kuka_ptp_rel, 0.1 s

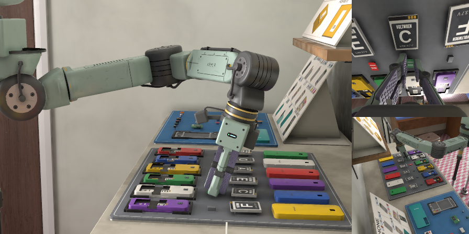R joints -21 100 88 88 -113 -102 -55, 669 -209 31, -28 8 -96, -26 -97 0, 15. Torso joints 588. Base. Camera 551 -1239 369, 3 98 -19, 100 -3 1

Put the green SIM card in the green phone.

PTP_REL {A1 -0.08, A2 0.34, A3 -0.48, A4 -0.03, A5 -0.34, A6 -0.47, A7 -0.11}
GRIP(11.8)
